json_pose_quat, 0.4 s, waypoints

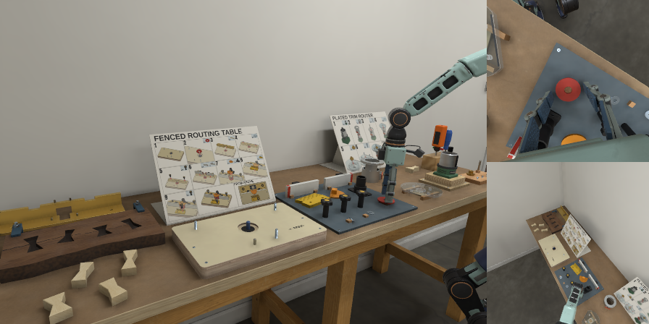R 522 18 39, 0 0 -100, 3 100 0, 72. Base. Camera 798 1234 474, 21 -94 -28, -97 -22 2
{"arm": {"position": [0.522, 0.018, 0.039], "rotation": [0.002, 0.015, 1.000, 0.001], "gripper": 0.072}, "base": [0.000, 0.000, 0.000]}

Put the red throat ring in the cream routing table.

{"arm": {"position": [0.522, 0.018, 0.033], "rotation": [0.002, 0.016, 1.000, 0.001]}}
